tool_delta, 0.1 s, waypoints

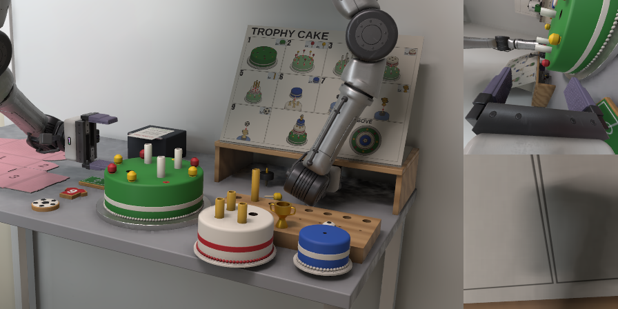R 240 413 1400, 40 8 91, 92 0 -40, 14. L -261 355 1350, 92 0 -39, 0 100 0, 94. Base. Camera 465, 1 26 96, 100 -4 0

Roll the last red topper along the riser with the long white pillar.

R504503501500502500496 L500499500499500500500 B500500500
